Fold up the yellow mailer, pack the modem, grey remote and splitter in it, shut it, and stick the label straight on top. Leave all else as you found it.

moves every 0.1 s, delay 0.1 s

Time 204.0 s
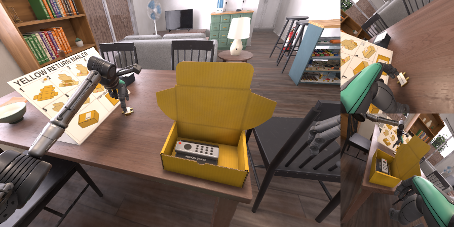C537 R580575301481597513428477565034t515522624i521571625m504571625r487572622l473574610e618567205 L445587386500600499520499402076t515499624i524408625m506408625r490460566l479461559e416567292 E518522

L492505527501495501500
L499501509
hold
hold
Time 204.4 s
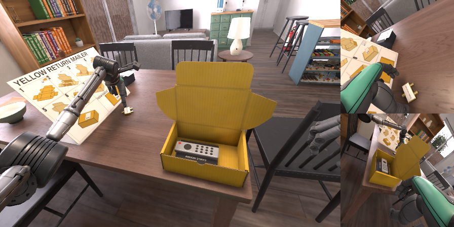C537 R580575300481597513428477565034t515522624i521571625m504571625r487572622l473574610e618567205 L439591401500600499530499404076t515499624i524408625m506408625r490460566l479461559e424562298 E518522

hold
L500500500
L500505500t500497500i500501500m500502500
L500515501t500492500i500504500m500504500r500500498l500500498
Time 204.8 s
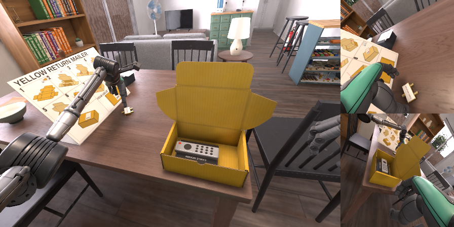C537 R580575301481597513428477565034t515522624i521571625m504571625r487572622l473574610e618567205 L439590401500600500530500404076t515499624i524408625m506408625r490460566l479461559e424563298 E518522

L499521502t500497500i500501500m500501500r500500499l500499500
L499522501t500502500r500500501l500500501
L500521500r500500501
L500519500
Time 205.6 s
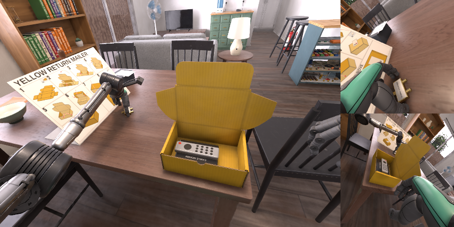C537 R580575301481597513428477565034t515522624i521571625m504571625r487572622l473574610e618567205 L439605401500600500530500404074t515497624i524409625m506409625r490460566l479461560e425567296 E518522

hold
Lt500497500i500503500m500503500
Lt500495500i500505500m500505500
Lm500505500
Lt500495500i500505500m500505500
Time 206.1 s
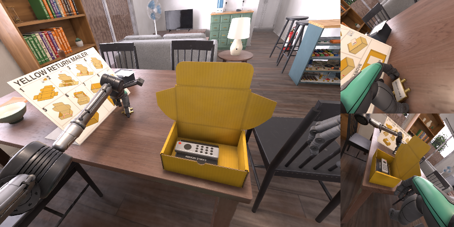C537 R580575301481597513428477565034t515522624i521571625m504571625r487572622l473574610e618567205 L439606401500600500530500404069t515495624i524412625m506412625r490460566l479461560e425568296 E518522

Lt500496500i500505500m500505500
Lt500496500i500505500m500505500
Lt500496500i500505500m500505500
Lt500496500i500505500m500505500
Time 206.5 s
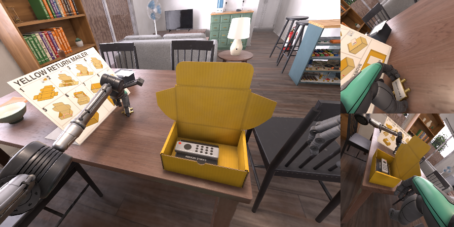C537 R580575301481597513428477565034t515522624i521571625m504571625r487572622l473574610e618567205 L439606401500600500530500404057t515490624i524418625m506418625r490460566l479461560e425568296 E518522

Lt500496500i500505500m500505500
Lt500499500i500501500m500501500
Lt500494500i500502500m500501500r500500499l500500499
Lt501489499i500503499m500503499r500500497l501500497
Lt501487499i499505500m500505499
Lt501487498i499507499m500507498r500500497l501499497
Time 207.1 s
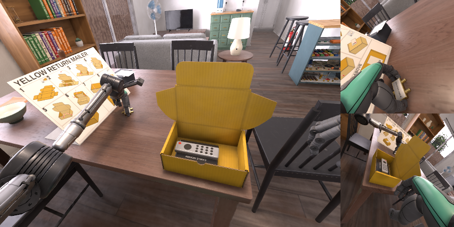C537 R580575301481597513428477565034t515522624i521571625m504571625r487572622l473574610e618567205 L439606401500600500530500404052t515488625i524421625m506421626r490460565l479461559e425568296 E518522

Lr500500497l501500497
Lt500488499r500500497l501500498
Lm500506499r500500497l500500498
hold
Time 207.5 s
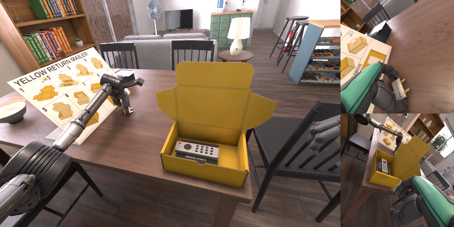C537 R580575301481597513428477565034t515522624i521571625m504571625r487572622l473574610e618567205 L439606401500600500530500404051t515487624i523422625m506422625r490460561l479461555e425568296 E518522

Lr500499497l500500498
L500497500
L500487499r500499498l500499498
L501474497
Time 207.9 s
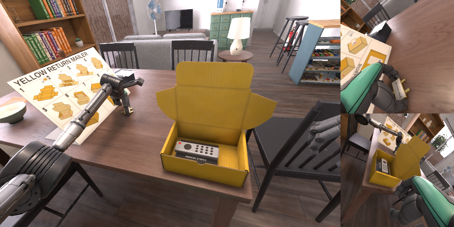C537 R580575301481597513428477565034t515522624i521571625m504571625r487572622l473574610e618567205 L439606401500600500530500404051t515487624i523422625m506422625r490460559l479461553e425568296 E518522

L503465488e487494498
L507462477500501500500r499499499l500499499
L511468467500503500500
L514475460500506500500
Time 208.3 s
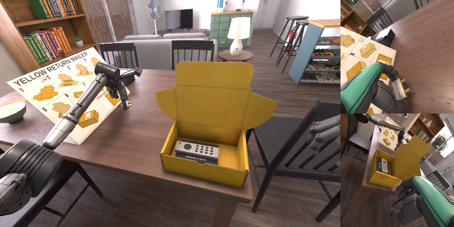C537 R580575300481597513428477565034t515522624i521571625m504571625r487572622l473574610e618567205 L441593396500600501529500404051t515487624i523422625m506422625r490459557l478459551e420566295 E518522

L516484455499508500500t501487499r500498499l500499500
L518490453499510500500
L519493453499511500500
L519494453499511500500
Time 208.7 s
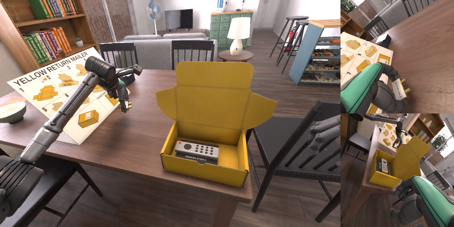C537 R580575300481597513428477565034t515522624i521571625m504571625r487572622l473574610e618567205 L448585378500600501518501402051t515487625i523422625m506422625r490457556l478458551e409570287 E518522

L521494453499511499500e482502484
L525494455499511499500e487501488
L529495458499510500500e495502493
L533496462499510500500
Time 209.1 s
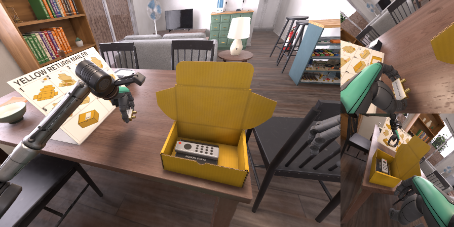C537 R580575300481597513428477565034t515522624i521571625m504571625r487572622l473574610e618567205 L457582358500600501502501400051t515487625i523422625m506422625r490457556l478458551e402571280 E518522

L538497466498510500500
L542498470499509500500
L545498474499509500500
L546498478499508500500
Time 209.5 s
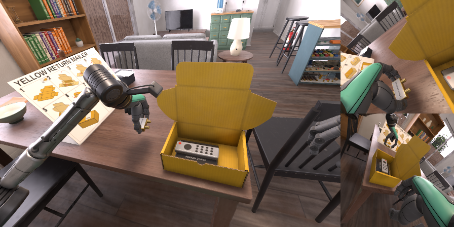C537 R580575301481597513428477565034t515522624i521571625m504571625r487572622l473574610e618568205 L473581343500600501488501401051t515487625i523422625m506422625r490457556l478458551e406574281 E518522

L547498480500508499500
L548499481500508499500
L548500482500506500500
L548500484500505500500
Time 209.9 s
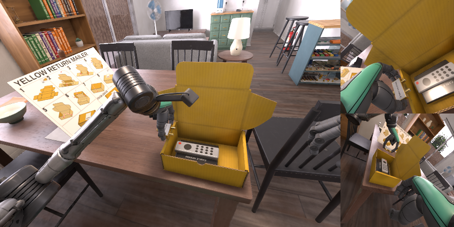C537 R580575301481597513428477565034t515522624i521571625m504571625r487572622l473574610e618567205 L494580334500600500476500403051t515487625i523422625m506422625r490457556l478458551e419577288 E518522

L548501485500504500500
L548502486
L549503487500501499500
L549503488e540496506
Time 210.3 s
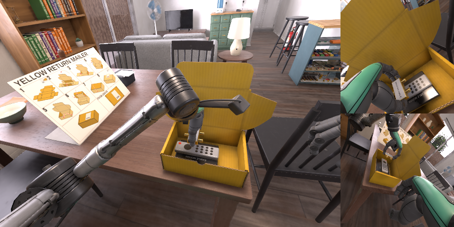C537 R580575301481597513428477565034t515522624i521571625m504571625r487572622l473574610e618567205 L512581328500600500471500404051t515487625i523422625m506422625r490457556l478458551e437578293 E518522

L549503488e540494504
L545503488e536490504
L528501492e521492503
L509500497e506496501
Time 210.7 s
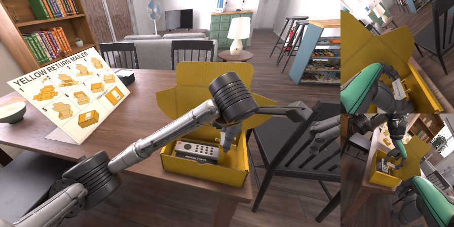C537 R580575300481597513428477565034t515522624i521571625m504571625r487572622l473574610e618567205 L533583323500600500470500405051t515487625i523422625m506422625r490457556l478458551e454575295 E518522

hold
hold
hold
hold
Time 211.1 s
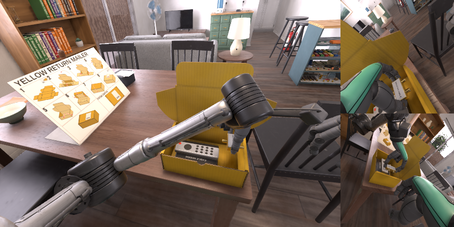C537 R580575301481597513428477565034t515522624i521571625m504571625r487572622l473574610e618568205 L538583321501600500470500405051t515487625i523422625m506422625r490457556l478458551e455575295 E518522

L499507501
L498515502499500501500
L499519503
L501519503
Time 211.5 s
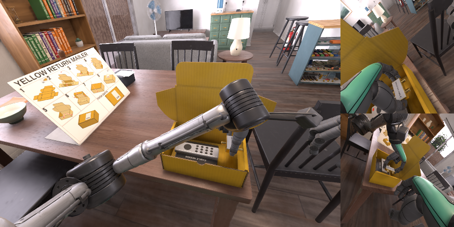C537 R580575301481597513428477565034t515522624i521571625m504571625r487572622l473574610e618568205 L538586322500600499470499405051t515487625i523422625m506422625r490457556l478458551e454576294 E518522

L501520501
L501519500
L501518500
L500516500
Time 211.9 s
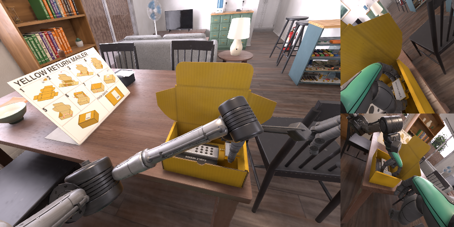C537 R580575301481597513428477565034t515522624i521571625m504571625r487572622l473574610e618568205 L538594322500600499470499405051t515487625i523422625m506422625r490457556l478458551e452579292 E518522

L500516500
L500515500
L500513500
L499510499
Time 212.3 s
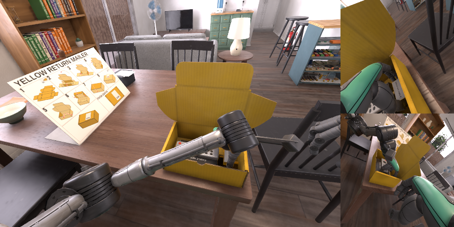C537 R580575301481597513428477565034t515522624i521571625m504571625r487572622l473574610e618568205 L538602323500600499470499405051t515487625i523422625m506422625r490457556l478458551e451582290 E518522

L498506500
L498503501
L497501501
L496500501
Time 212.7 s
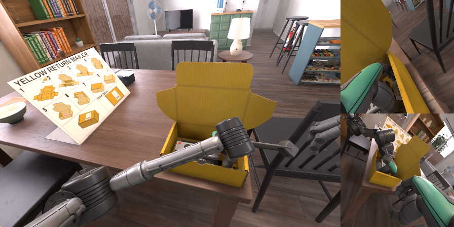C537 R580575301481597513428477565034t515522624i521571625m504571625r487572622l473574610e618568205 L538605323500600499470499405051t515487625i523422625m506422625r490457556l478458551e450583289 E518522

hold
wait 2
L499500500t501493500i500503500m500503500
Lt500501500i500501500m500501500
Li500499500m500499500
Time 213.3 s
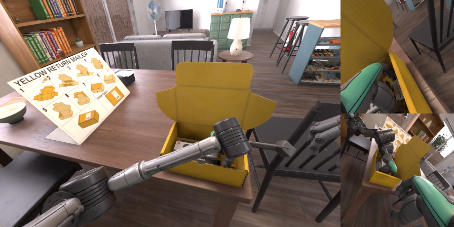C537 R580575301481597513428477565034t515522624i521571625m504571625r487572622l473574610e618568205 L537606323500600499470499405051t515487625i524422625m506422625r490457556l478458551e449583289 E518522

Lt500501500i500498500m500498500
Lt500501500i500497500m500497500
Lt500502500i500497500m500497500
Lt500505500i500494500m500492500r500502503l501502502
Lt500504500m500492500r500501503l500501503
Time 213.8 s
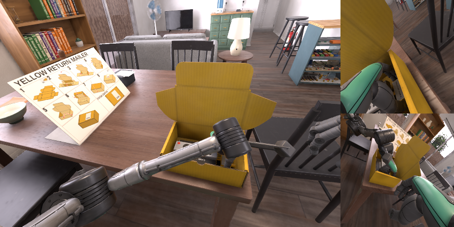C537 R580575301481597513428477565034t515522624i521571625m504571625r487572622l473574610e618568205 L537606323500600499470499405058t516491625i524418625m506418625r490457556l478458551e449583289 E518522

Lt500502500m500493500r500502506l501502505
Lm500496500
L500494500l500500502
L500484499r500500502l500500502
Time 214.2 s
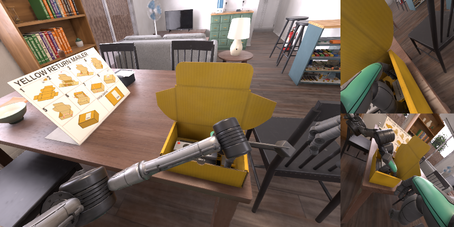C537 R580575301481597513428477565034t515522624i521571625m504571625r487572622l473574610e618568205 L537606323500600499470499405066t515494625i524414625m506411625r490459562l479460556e449583289 E518522

L499472499m500502500r500500502e504489509
L498460499m500503500r500500502e506484512
L491455498r500500502l500500502
L481456496500501500500
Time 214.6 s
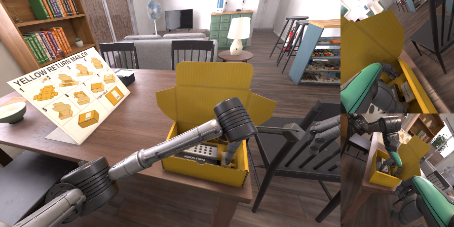C537 R580575301481597513428477565034t515522624i521571625m504571625r487572622l473574610e618568205 L536592323500600499470499405066t515494625i524414625m506412625r490459564l478460558e450579293 E518522

L475466496500505499500t500496500i500506500m500505500r500501502l501501502
L474480498501512498500t500490500i500511500m500510500
L477491500501517498500t500489500i500512500m500512500
L481496502501518497500t499490500i500505500m500505500
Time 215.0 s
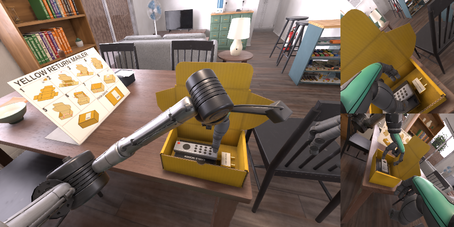C537 R580575301481597513428477565034t515522624i521571625m504571625r487572622l473574610e618568205 L526580322502600500459501409052t516487625i524422625m506420625r490460566l479461560e444576295 E518522

R498496503502501504500t500494500i500506500m500506500r500506500l500506500 L483499503501518497500t499497500i500503500m500505500
R495491507505503510500t500488500i500512500m500512500r500512500l500511500 L484500502501518497500t500497500
R494488510506504515500m500511500l500509500 L484500502501518497500t500497499i500504499m500503499r500500499l500500499
R493486512507504516500l500506499 L484500503501518497500t501487497i499507499m500507498r500500497l500500498
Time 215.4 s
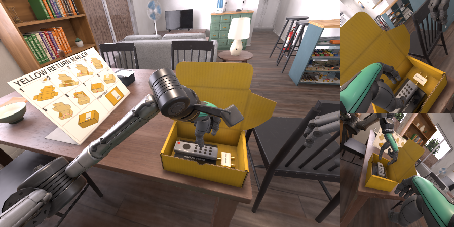C537 R578572303472594518432467566050t515514624i521580625m504580625r487580622l473582610e617569205 L519579322507600501435505424040t515481625i524426625m506426625r490460566l479461560e430577292 E518522

R493487512508505516500 L484500503502518497500t500499500i500499500m500500501r500499500l500499500
R493488512508505517500 L485500503502518497500t500503501i500497501m500498501r500500501
R493488511507505517500l500501500 L485499502501518497500l500500501
R494488511507505516500 L484499503501517497500i500499500
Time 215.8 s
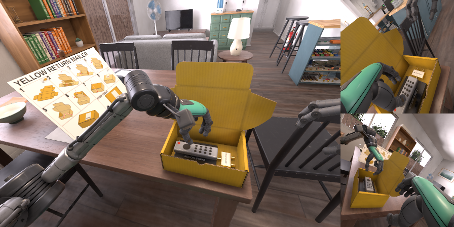C537 R575567308453583529446447565058t515510624i521583625m504583625r487583622l472586609e613576205 L513579324511599501419510442034t515477624i524428625m506428625r490460566l479461560e419577288 E518522

R493489511508504516500 L484500503501517497500t500501500
R493489511508504517500 L484500503501518498500
R493490511507505517500 L484500503501518498500
R493490510507505516500 L484500503502518497500
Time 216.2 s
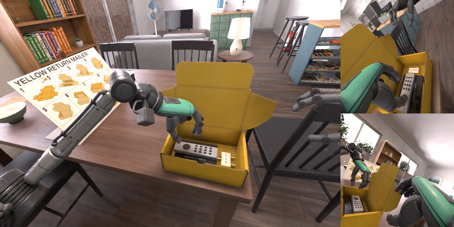C537 R571560314435563543469427561058t515510624i521583625m504583625r487584622l472586609e606585206 L505579325516599499406515468038t515480625i524427625m506426625r490460566l478461560e412576284 E518522

R493491510508504516500 L485500503502518497500
R493491510508504516500 L485500503501518497500
R493492510507505516500 L484500503501518497500
R493492510507505517500 L484500503501518497500
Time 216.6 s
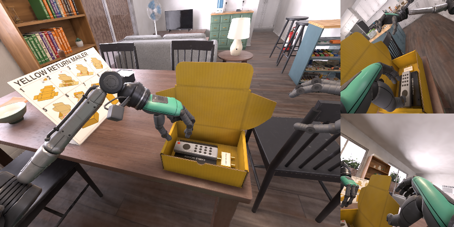C537 R568556318426544552489417554058t515510624i521583625m504583625r487584622l472586609e597594208 L500579326520598497402519491038t515480625i524427625m506426625r490460566l478461560e409576283 E518522

R493492510508505517500 L485500503502518498500
R493493510508505516500 L485501503502519497500
R492494510507505516500 L486508503501516498500
R491494510507504517500e466512509 L489517502500509499500
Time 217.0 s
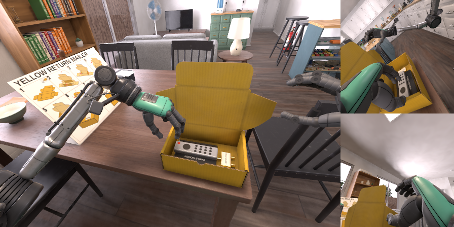C537 R564551324423515562518412543058t515510624i521583625m504583625r487584622l472586609e583602211 L492579327524597494406524522038t515480625i524427625m506426625r490460566l478461560e410575284 E518522

R493495508506503513500e477507507 L493518501500504500500
R497498504503502506500
hold
hold
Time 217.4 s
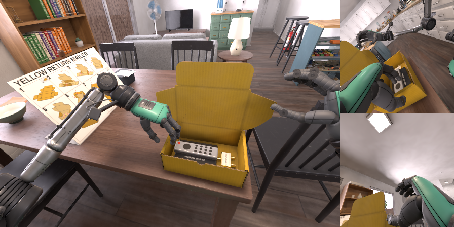C537 R562549327424499566533413537058t515510624i521583625m504583625r487584622l472586609e573605214 L490585328524597492407525528038t515480625i524427625m506426625r490460566l478461560e410577282 E518522

R500499499
L500504500
L501512500500501500500
L502518500t500494500i500505500m500505500
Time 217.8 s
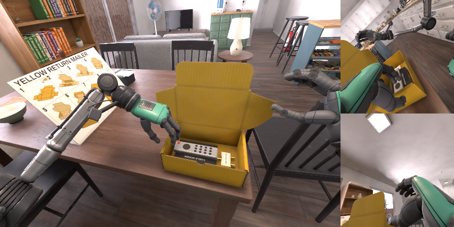C537 R562549326425499566533413537058t515510624i521583625m504583625r487584622l472586609e573605214 L490586328523597492407525528038t515480625i524427625m506426625r490460566l478461560e410577282 E518522

L501519500
L500514500i500505500m500505500
L500506500t500495500i500505500m500505500
Lt500495500i500505500m500505500
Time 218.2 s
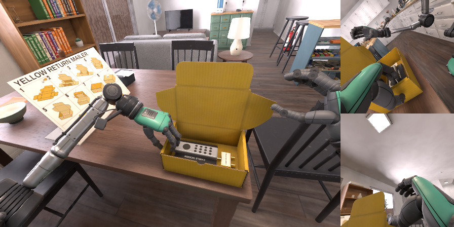C537 R562549326425499566533413537058t515510624i521583625m504583625r487584622l472586609e573605214 L490593328523597492407525528028t515474625i524432625m506431625r490460566l478461560e410579281 E518522

Lt500495500i500505500m500505500
Lt500495500i500505500m500505500
Lt500495500i500505500m500505500
Lt500495500i500505500m500506500
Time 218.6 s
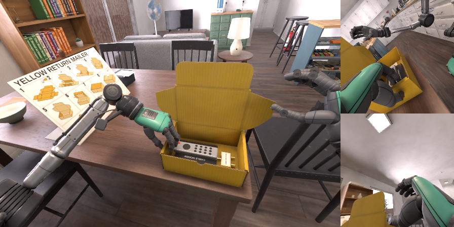C537 R562549326425499566533413537058t515510624i521583625m504583625r487584622l472586609e573605214 L490593328523597492407525528014t515468625i524439625m506438626r490460566l478461560e410579280 E518522

Lt500497500i500505500m500506500
Lt500500499i500505500m500506500
Li500506500m500501500
Lt500490497i499504498m500504497r500500499
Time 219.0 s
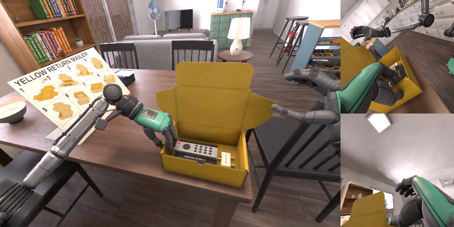C537 R562549326425499566533413537058t515510624i521583625m504583625r487584622l472586609e573605214 L490593328523597492407525528008t515467625i524444626m506444626r490460566l478461560e410579280 E518522

Lt502474491i498509495m499510494r500500497l501500498
Lt505463483i496515492m499516491
Lt505462480i496518492m498518490r500500497l501500497
L500500499t505463481r500500497
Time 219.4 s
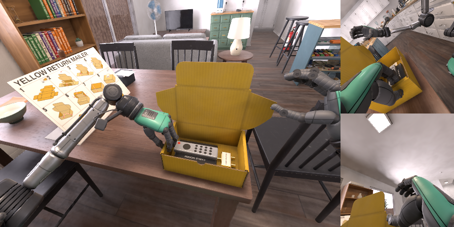C537 R562549326424499566533413537058t515510624i521583625m504583625r487584622l472586609e573605214 L490593328523597492407525528004t515463624i523444625m507444625r490460564l479461558e410579280 E518522

L501504499t505464481i496519491r500500497l501500497
L500508499r500500497
L500512499r500500497l500500498
L500514499i494518491r500499497l500500498
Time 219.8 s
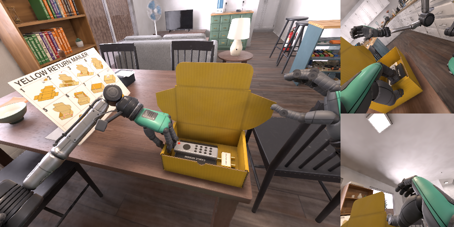C537 R562549327425499566533413537058t515510624i521583625m504583625r487584622l472586609e573605214 L490594328524597493407525528003t516463624i526444625m509444625r490460561l479461555e410579280 E518522

hold
Lm496518490l500499498
Lr499499498
hold
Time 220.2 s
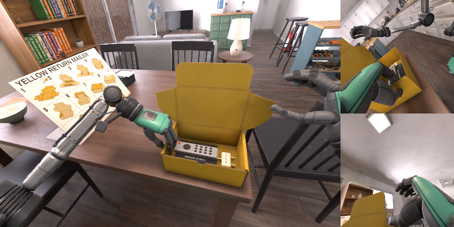C537 R563549327425499566533413537058t515510624i521583625m504583625r487584622l472586609e573605215 L490594328524597493407525528003t515461623i521443625m507443625r490459558l479460552e410580281 E518522

hold
Lr500498499l500499499
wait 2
R493501511
R485501519500499500500e501497513
R481501522e505496513
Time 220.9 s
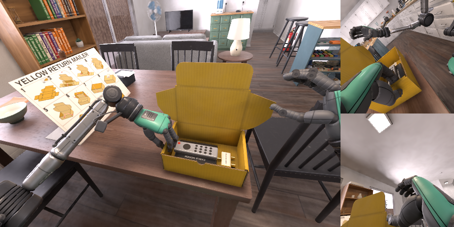C537 R561549328424499566533413536058t515510624i521583625m504583625r487584622l472586609e572605216 L490594328524597493407525529003t514461623i520443625m505443625r490457556l478459551e410580281 E518522

R482500520499500500500e502496512
R483500518e500497511
R484501516500500500500t500503500i500497500m500497500r500498500l500497500e501497510
R487501512502500498500t500508500i500496500m500498500e498498510
